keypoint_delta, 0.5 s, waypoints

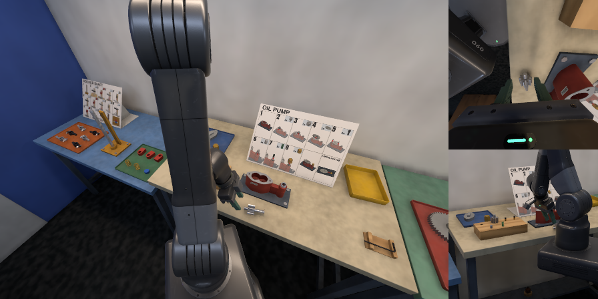R 57 614 345, 41 91 -10, 24 0 97, 45. Camera 1546, 0 69 72, 100 0 0

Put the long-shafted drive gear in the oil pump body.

R508510500501499499500500499
